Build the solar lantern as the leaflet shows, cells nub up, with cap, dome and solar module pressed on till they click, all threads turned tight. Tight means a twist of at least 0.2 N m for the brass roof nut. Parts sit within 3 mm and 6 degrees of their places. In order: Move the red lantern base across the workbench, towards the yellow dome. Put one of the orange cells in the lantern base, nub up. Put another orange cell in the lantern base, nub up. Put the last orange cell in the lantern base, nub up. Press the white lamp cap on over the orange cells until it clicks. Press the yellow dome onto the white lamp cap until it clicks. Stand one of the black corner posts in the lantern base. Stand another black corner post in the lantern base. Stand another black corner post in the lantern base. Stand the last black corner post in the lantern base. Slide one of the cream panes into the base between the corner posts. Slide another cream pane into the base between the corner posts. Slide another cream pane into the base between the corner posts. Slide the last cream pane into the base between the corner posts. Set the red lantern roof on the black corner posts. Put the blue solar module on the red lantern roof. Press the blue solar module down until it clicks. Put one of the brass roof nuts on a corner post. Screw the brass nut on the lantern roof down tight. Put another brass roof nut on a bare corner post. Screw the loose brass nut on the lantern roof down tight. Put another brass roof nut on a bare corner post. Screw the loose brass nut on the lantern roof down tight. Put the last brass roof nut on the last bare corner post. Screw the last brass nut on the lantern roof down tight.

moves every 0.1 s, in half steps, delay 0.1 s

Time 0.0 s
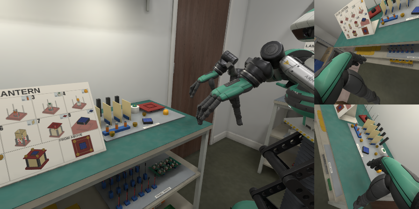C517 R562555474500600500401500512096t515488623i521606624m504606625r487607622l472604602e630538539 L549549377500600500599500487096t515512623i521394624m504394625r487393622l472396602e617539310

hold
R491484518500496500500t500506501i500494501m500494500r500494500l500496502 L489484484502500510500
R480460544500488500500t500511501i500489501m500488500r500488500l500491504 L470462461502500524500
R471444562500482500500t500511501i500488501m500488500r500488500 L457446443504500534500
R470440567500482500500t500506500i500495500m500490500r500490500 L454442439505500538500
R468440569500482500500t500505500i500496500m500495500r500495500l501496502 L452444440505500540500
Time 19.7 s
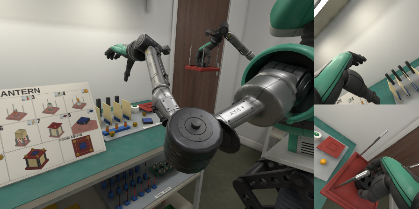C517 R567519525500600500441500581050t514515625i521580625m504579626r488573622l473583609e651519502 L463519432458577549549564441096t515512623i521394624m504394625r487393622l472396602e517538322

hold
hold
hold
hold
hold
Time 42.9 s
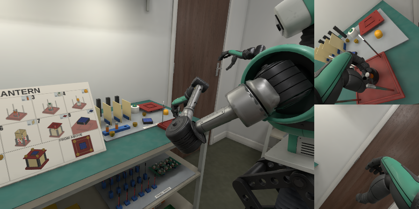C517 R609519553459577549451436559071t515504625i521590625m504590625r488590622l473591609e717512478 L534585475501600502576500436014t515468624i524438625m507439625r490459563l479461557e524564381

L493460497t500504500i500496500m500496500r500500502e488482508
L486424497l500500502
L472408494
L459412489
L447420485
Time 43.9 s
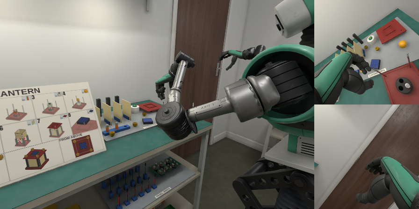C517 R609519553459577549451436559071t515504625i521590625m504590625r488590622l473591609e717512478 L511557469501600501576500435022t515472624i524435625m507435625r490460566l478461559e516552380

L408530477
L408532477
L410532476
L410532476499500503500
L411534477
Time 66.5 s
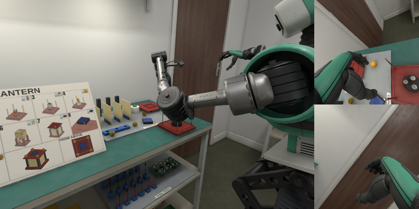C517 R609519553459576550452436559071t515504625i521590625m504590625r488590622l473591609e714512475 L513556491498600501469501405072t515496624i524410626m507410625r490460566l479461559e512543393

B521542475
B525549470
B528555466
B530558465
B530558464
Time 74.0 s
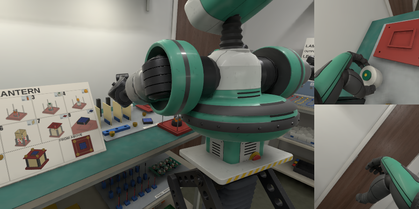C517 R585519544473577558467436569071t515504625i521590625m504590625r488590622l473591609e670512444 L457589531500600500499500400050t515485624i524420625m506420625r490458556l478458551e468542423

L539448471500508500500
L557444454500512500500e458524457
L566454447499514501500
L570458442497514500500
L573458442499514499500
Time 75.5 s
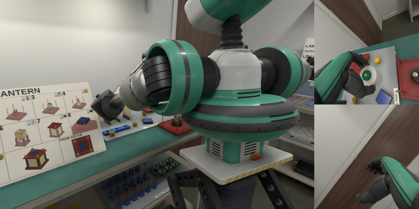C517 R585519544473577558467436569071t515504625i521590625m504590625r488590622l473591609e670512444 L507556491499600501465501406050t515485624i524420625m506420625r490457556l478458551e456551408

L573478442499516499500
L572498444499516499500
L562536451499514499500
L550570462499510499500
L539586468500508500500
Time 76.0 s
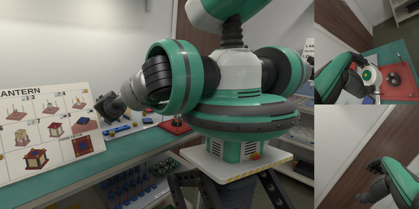C517 R585519544473577558467436569071t515504625i521590625m504590625r488590622l473591609e670512444 L524557477500600501453500411050t515485624i524420625m506420625r490457556l478458551e458552409

L534582471500508500500
L523552480
hold
hold
hold
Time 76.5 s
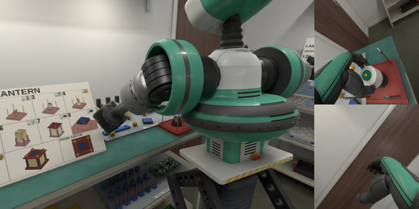C517 R585519544473577558467436569071t515504625i521590625m504590625r488590622l473591609e670512444 L530571472500600500450500413050t515485624i524420625m506420625r490457556l478458551e459560403

hold
L500514503501500501500
L502530504504500501500
L500538503
L500536500
L501524499
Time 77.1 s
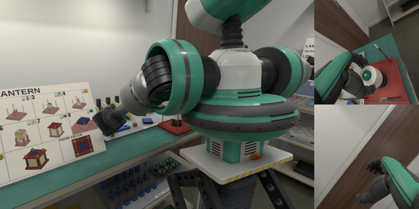C517 R585519544473577558467436569071t515504625i521590625m504590625r488590622l473591609e670512444 L530577473499600502450502413050t515485624i524420625m506420625r490457556l478458551e459562400

hold
L500500500
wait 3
L500500500
L500504500
L500508500
L500510500
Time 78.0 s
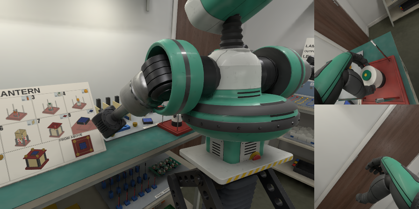C517 R585519544473577558467436569071t515504625i521590625m504590625r488590622l473591609e670512444 L531579473500600502450502413050t515485624i524420625m506420625r490457556l478458551e459563399

L500510500
L500510500501500501500
L500510500
L501510499
L500510497
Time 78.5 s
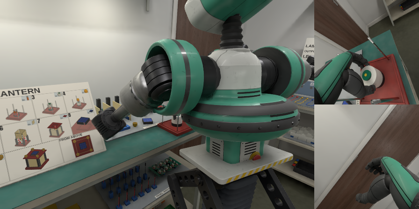C517 R585519544473577558467436569071t515504625i521590625m504590625r488590622l473591609e670512444 L531582474499600503450502413050t515485624i524420625m506420625r490457556l478458551e459564398

L499512499
L499516499
L499520499
L499522499
L499522499
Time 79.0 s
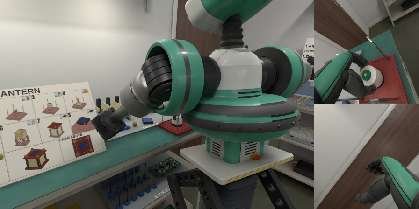C517 R585519544473577558467436569071t515504625i521590625m504590625r488590622l473591609e670512444 L531583473499600504450503414050t515485624i524420625m506420625r490457556l478458551e459564397

L499500501
hold
hold
L499502499
hold
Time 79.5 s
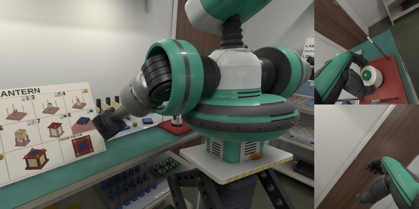C517 R585519544473577558467436569071t515504625i521590625m504590625r488590622l473591609e670512444 L531583474499600503450502413050t515485624i524420625m506420625r490457556l478458551e459564398

hold
L499498499
L497496497
L499496499
L499496499
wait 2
L500498500
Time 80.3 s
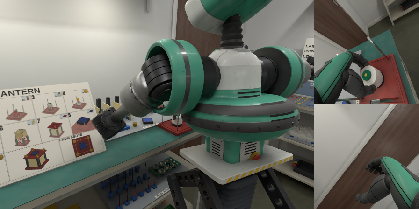C517 R585519544473577558467436569071t515504625i521590625m504590625r488590622l473591609e670512444 L531582474499600503450502413050t515485624i524420625m506420625r490457556l478458551e459564398

hold
L499498499
hold
L500500500
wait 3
Lt502469493i498516498m500516496
Lt501485498i499508499m500508498
Lt500501500i500499500m500500501
Lm500499500
Lt500501500i500498500m500498500
Lt500501500i500498500m500498500
Lt500503500i500497500m500497500
Lt500510500i500492500m500492500r500502503l500501501
Lt500508500i499494500m500494500r500502506l501502505
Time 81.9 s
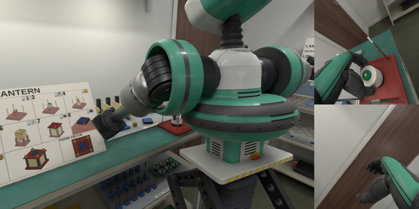C517 R585519544473577558467436569071t515504625i521590625m504590625r488590622l473591609e670512444 L531582474499600503450502413058t515489624i525416625m506416626r490458556l478458551e459564398

Lt500504500i499497500m500497500r500501505l500501504
Lr500500503l500501503
Lr500500502l500500502
Lr500500502
Ll500500502
Lr500500502
L500498500t500499500r500501503l501501503
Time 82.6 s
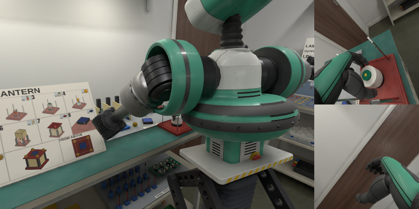C517 R585519544473577558467436569071t515504625i521590625m504590625r488590622l473591609e670512444 L531583474499600503450502413069t515495624i524411625m506412626r490459563l478460557e459564398

L499470501t500494500i500506500m500506500
L497426503
L498394509t500491500i500504500m500504499r500500499l500500499
L497384516t500499500i500502500m500502500r500499500l500499500
L491408537499500499500t500496500i500505500m500505500
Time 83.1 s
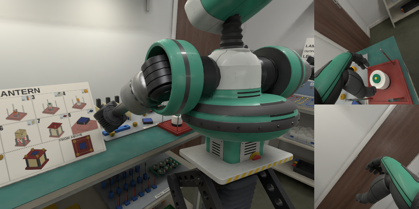C517 R585519544473577558467436569071t515504625i521590625m504590625r488590622l473591609e670512444 L530567475499600503450502413056t515488624i524417625m506417625r490460565l479461559e460560403

L484444563t500493500i500504500m500504500
L478486582t501480497i499510499m500510498r500500497l500500498
L475518591499500499500t500499500i500501500m500502500r500501500l500501500
L475542588m500499500
L476560583l500500501
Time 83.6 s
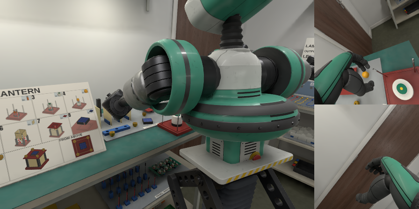C517 R585519544473577558467436569071t515504625i521590625m504590625r488590622l473591609e670512444 L525561495500600500450500414043t515481624i523423625m506424625r491460565l479461559e465551416

L478568582
L478570582500498500500
L475570582
L476570581
L482554559
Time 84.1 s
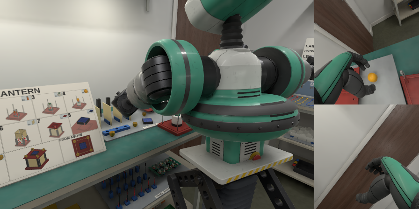C517 R585519544473577558467436569071t515504625i521590625m504590625r488590622l473591609e670512444 L520577515500600499450499413048t515484624i524422625m506422625r491460566l479461559e472551421

L492528527503500500500
hold
hold
L500502500
L500514500
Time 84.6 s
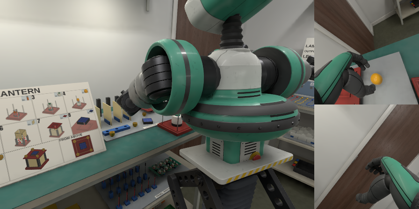C517 R585519544473577558467436569071t515504625i521590625m504590625r488590622l473591609e670512444 L518582521500600500450500413048t515484624i524422625m506422625r491460566l479461559e476550423

L500526500
L499536499
L499538499
L499540499
L500540500
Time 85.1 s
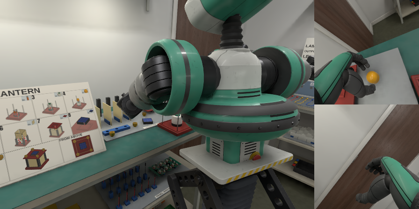C517 R585519544473577558467436569071t515504625i521590625m504590625r488590622l473591609e670512444 L518590521500600500450500413048t515484624i524422625m506422625r491460566l479461559e476553422

L500526500
hold
L499500499
Lt500496500i500503500m500502500
Lt500494500i500505500m500505500
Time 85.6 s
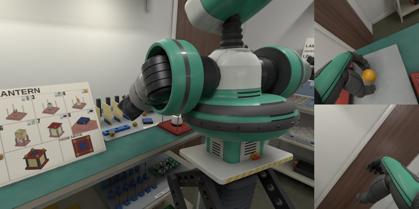C517 R585519544473577558467436569071t515504625i521590625m504590625r488590622l473591609e670512444 L518594521500600500450500413047t515484624i524422625m506422625r491460566l479461559e477555421

Lt500494500i500505500
Lt500495500i500505500m500505500
Lt500496500i500505500m500504500
Lt500496500i500505500m500504500
Lt500496500i500505500m500504500
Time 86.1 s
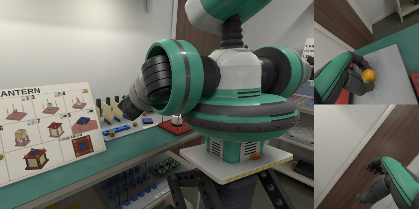C517 R585519544473577558467436569071t515504625i521590625m504590625r488590622l473591609e670512444 L518594521500600500450500413032t515477625i524430626m506429625r491460566l479461559e477555421

Lt500501500i500500499m500504500
Lt500498500i500502500m501500500
Lt501484496i499508498m500505498r500499499l500500499
Lt503470490i498515496m499511495r500500497l501500497
hold
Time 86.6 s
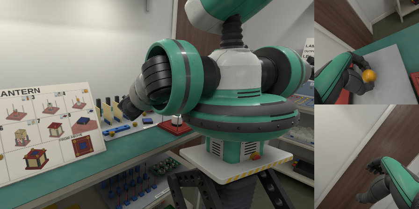C517 R585519544473577558467436569071t515504625i521590625m504590625r488590622l473591609e670512444 L518594521500600500450500413029t515475624i524431625m506431625r491460565l478461559e477555421

Lt503473491i498515496m500513496r500500497
Lt503473491i498516496m500513496r500500497l501500498
Lt503472490i498516495l500500498
Lt503471490m500514495r500500497l500500498
Lt503470489i498517495r499500497l500500498
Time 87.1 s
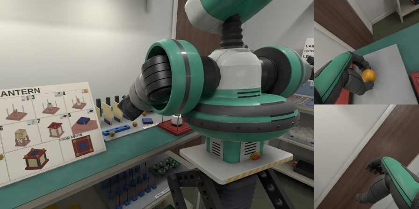C517 R585519544473577558467436569071t515504625i521590625m504590625r488590622l473591609e670512444 L518594521500600500450500413028t515474624i524432625m506432625r491460560l479461555e477555421

L503492497t503469489l500499498
L506460484t504468488m499515494r500499498l500499498
L510424468i497517495e468486493
L512406454t504466487i497518494m499516494r500499499l500499498
L514406443t505464485i497520493m499517493r499499499
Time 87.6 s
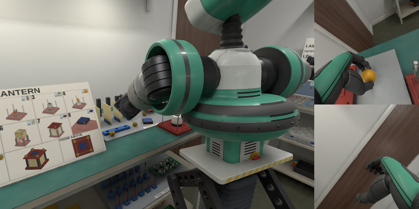C517 R585519544473577558467436569071t515504625i521590625m504590625r488590622l473591609e670512444 L520582515500600501450501413027t515474624i524432625m506432625r491459557l479459552e472553420

L516408440l500499499
L516408440r500499499
L518410438r500498499
L519416434
L521444419
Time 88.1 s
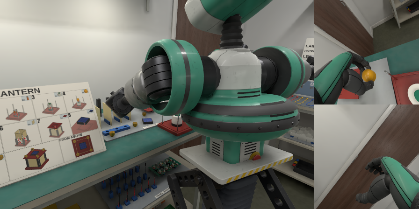C517 R585519544473577558467436569071t515504625i521590625m504590625r488590622l473591609e670512444 L523561500500600501450501413027t515474624i525432625m505432625r490458556l478459551e467550418

L524480407
L526520405497500500500
L523548411
L519576431
L513586453497500500500
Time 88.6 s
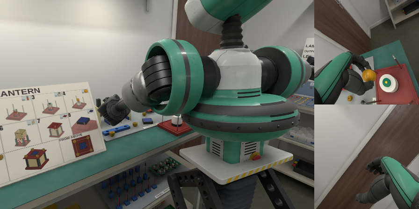C517 R585519544473577558467436569071t515504625i521590625m504590625r488590622l473591609e670512444 L529565476500600501451501413027t515474624i525432625m505432625r490457556l478458551e460558406

L507560474
hold
hold
hold
L500502500
L500504500
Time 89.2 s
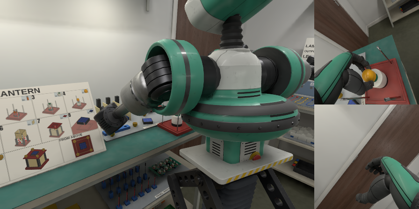C517 R585519544473577558467436569071t515504625i521590625m504590625r488590622l473591609e670512444 L530572473500600500451500413027t515474624i525432625m505432625r490457556l478458551e460561402

L500506500500500497500
L500506500501500496500
L500508500
L500508500
L500510500
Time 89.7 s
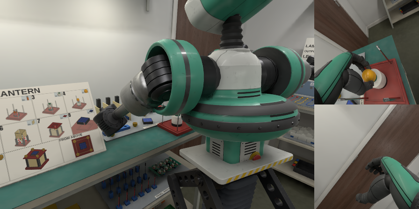C517 R585519544473577558467436569071t515504625i521590625m504590625r488590622l473591609e670512444 L531574473502600500451501413027t515474624i525432625m505432625r490457556l478458551e460563400

L500510500
L499510499
L499510499
L500510500i496521493
L500510500
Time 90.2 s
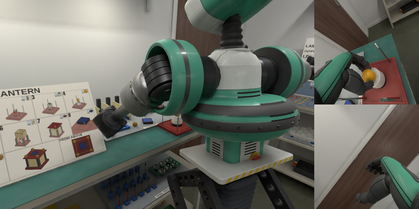C517 R585519544473577558467436569071t515504625i521590625m504590625r488590622l473591609e670512444 L530577473502600500451502413027t515474624i525432625m505432625r490457556l478458551e460563399

L500510500
L499514499
L499518499
L499522499
L499526499
